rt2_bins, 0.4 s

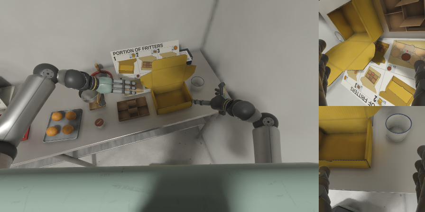R 532 -260 999, 70 29 -65, 35 -94 -5, 126, tips 0 -75 145, 23 74 147, 0 74 147, -23 74 147. L 559 175 1043, 32 -63 -71, 30 78 -55, 126, tips 0 76 145, 23 -74 147, 0 -74 147, -23 -74 147. Base. Camera 121 -1 1614, 51 -1 -86, -2 -100 0

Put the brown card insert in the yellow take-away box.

0 128 128 128 128 128 128 0 128 128 128 128 128 128 128 128 128 128 128 128 132 128 106 112 212 204 0 128 128 128 128 128 128 128 128 128 128 128 128 128 128 128
